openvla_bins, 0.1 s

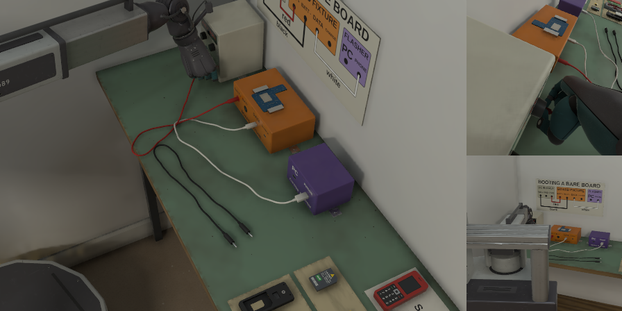R -64 -232 1686, 14 21 97, 42 87 -25, 0, tips 16 38 105, 19 55 104, 7 32 70, -8 29 64, -17 31 57. Camera 1994, -1 -66 -75

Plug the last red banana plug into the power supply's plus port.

129 127 128 129 129 128 1 128 128 128 128 128 128 128 128 128 128 128 128 128 128 128
